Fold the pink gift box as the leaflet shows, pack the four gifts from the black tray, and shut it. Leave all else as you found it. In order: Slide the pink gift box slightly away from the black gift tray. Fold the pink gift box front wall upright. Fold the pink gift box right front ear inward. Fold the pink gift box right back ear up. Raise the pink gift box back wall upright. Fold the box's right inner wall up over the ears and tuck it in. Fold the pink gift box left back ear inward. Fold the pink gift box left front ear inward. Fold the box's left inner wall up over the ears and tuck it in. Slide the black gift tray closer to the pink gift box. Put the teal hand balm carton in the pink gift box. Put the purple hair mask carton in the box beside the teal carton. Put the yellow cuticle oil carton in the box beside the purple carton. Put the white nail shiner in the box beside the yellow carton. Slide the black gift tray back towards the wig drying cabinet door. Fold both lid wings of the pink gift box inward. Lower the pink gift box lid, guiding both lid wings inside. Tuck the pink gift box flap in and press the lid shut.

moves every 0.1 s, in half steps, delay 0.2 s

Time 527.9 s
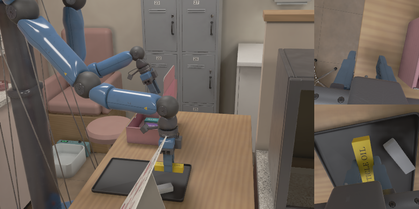C522 R501666517500600500478500403025e430599554 L492657676540591490475500403040e392626689

R497498505
R474492532
R450484562
R437478578
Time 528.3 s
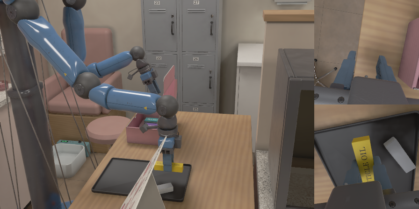C522 R500666519500600500477500403025e430600554 L492657676539591490475500403040e392626689

R434476580
R435478579501502502500
R438480579
R442482581
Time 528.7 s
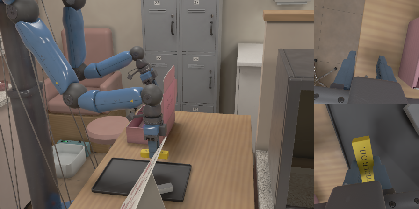C522 R487661535500600499477500403025e415613565 L492657676540591490475500403040e392626689

R449482586500502500500
R460484593500502497500
R473486600501500494500
R491490603501500494500
